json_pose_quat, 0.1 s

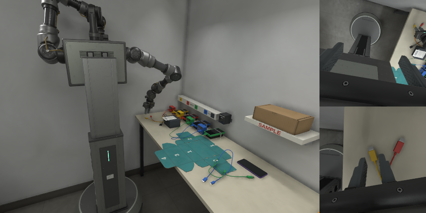R 286 -447 68, 30 9 -95, 30 -95 1, 24. L 260 -58 639, 0 0 -100, 0 -100 0, 110. Base. Camera -1141 95 653, 85 -41 -32, -42 -91 3
{"right": {"position": [0.286, -0.447, 0.068], "rotation": [0.021, -0.976, -0.152, -0.155], "gripper": 0.024}, "left": {"position": [0.260, -0.058, 0.639], "rotation": [0.001, -1.000, 0.000, 0.000], "gripper": 0.110}, "base": [0.000, 0.000, 0.000]}

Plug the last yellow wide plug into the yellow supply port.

{"right": {"position": [0.285, -0.447, 0.062], "rotation": [0.023, -0.975, -0.160, -0.154]}}
